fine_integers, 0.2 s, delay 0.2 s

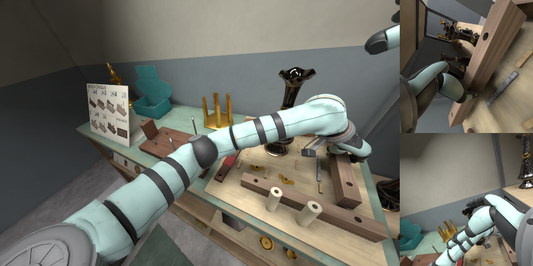R 425 -10 1208, 32 87 -37, 95 -30 11, 81, tips 13 -10 103, 18 89 104, 3 90 105. L 636 -116 865, 41 0 -91, -1 100 0, 23, tips 14 -21 104, 17 -57 105, 3 -57 105. Base. Head 33 24. Camera 234 49 1229, 60 50 -63, 52 -84 -17
42479,-1002,120826,-17232,-13733,-12751,8060,1259,-1033,10330,1784,8897,10429,338,8961,10529,63649,-11586,86537,-98,27163,36,2325,1353,-2091,10429,1700,-5676,10511,293,-5677,10542,0,0,0,5747,4260

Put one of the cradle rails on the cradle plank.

42435,-1008,120830,-17243,-13740,-12743,8060,1258,-1031,10331,1785,8896,10429,337,8961,10529,62282,-12078,94705,-112,27160,27,862,1507,-4404,9619,1675,-4104,10015,342,-4751,10220,9,8,1,5747,4260
